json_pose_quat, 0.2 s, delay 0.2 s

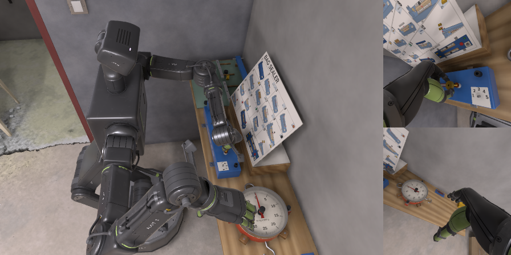R 343 -479 428, 0 0 -100, 100 0 0, 96, tips 15 -12 123, 21 106 124, 4 106 125, -13 107 122, -28 104 102. L 446 -69 109, -20 18 -96, -81 -58 6, 10, tips 16 -30 124, 15 -64 125, 7 -45 63, -11 -43 56, -22 -42 51. Base. Camera 232 -730 1095, 5 62 -79, 100 -5 3
{"right": {"position": [0.343, -0.479, 0.428], "rotation": [0.000, 0.706, 0.708, -0.001], "gripper": 0.096, "thumb": [0.015, -0.012, 0.123], "index": [0.021, 0.106, 0.124], "middle": [0.004, 0.106, 0.125], "ring": [-0.013, 0.107, 0.122], "little": [-0.028, 0.104, 0.102]}, "left": {"position": [0.446, -0.069, 0.109], "rotation": [0.032, -0.880, 0.456, 0.131], "gripper": 0.010, "thumb": [0.016, -0.030, 0.124], "index": [0.015, -0.064, 0.125], "middle": [0.007, -0.045, 0.063], "ring": [-0.011, -0.043, 0.056], "little": [-0.022, -0.042, 0.051]}, "base": [0.000, 0.000, 0.000]}

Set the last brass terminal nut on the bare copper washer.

{"right": {"position": [0.343, -0.478, 0.429]}, "left": {"position": [0.447, -0.067, 0.109], "gripper": 0.000, "thumb": [0.016, -0.037, 0.122], "index": [0.016, -0.056, 0.123], "middle": [0.006, -0.045, 0.063], "ring": [-0.010, -0.043, 0.056], "little": [-0.021, -0.041, 0.051]}}
